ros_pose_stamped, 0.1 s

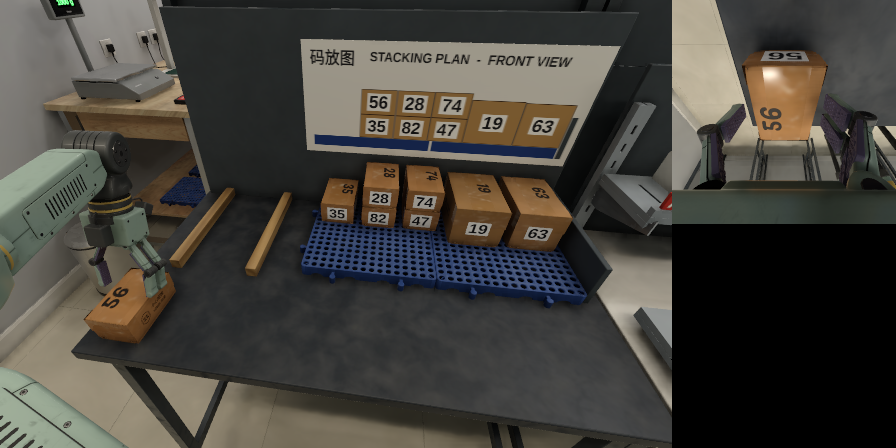R 662 378 893, -25 5 -97, -18 -98 0, 95. Base. Head -1 38. Camera 242 -2 1353, 79 -2 -61, -2 -100 0
pose: {position: {x: 0.6621, y: 0.3782, z: 0.8929}, orientation: {x: -0.987, y: 0.090, z: 0.129, w: 0.013}}
gripper: {position: 0.0948}
base: {forward: 0.0000, left: 0.0000, turn_left: 0.000}
head: {pan: -0.025, tilt: 0.660}

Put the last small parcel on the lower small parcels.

pose: {position: {x: 0.6611, y: 0.3783, z: 0.8669}, orientation: {x: -0.988, y: 0.090, z: 0.129, w: 0.013}}
base: {forward: 0.0000, left: -0.0002, turn_left: 0.000}
head: {pan: -0.028, tilt: 0.660}
